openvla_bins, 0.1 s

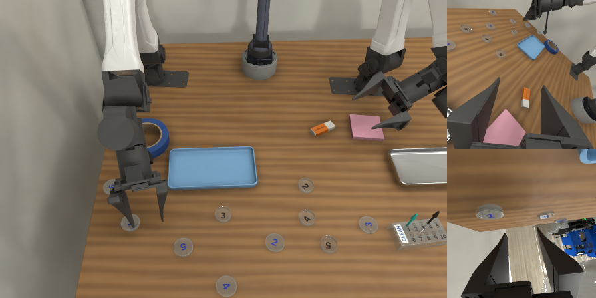R -150 137 726, 19 98 4, 97 -19 16, 53. L 315 -83 815, -86 50 13, -45 -85 28, 75. Camera 702, 0 -62 -78

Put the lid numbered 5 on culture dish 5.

141 135 124 129 121 121 181 128 128 128 128 128 128 255
